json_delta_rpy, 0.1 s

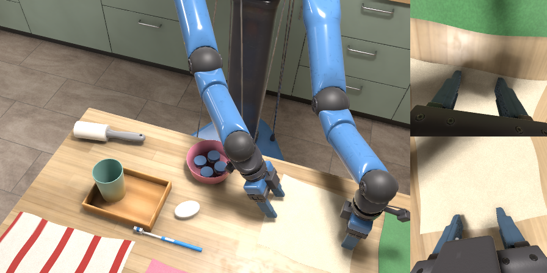R 610 260 903, 4 53 -85, 100 -8 0, 61. L 627 468 893, 0 1 -100, 100 -8 0, 59. Camera 1212 264 1863, -61 -21 -77, -33 94 1

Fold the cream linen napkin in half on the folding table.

{"left": {"grip": 0.64}}
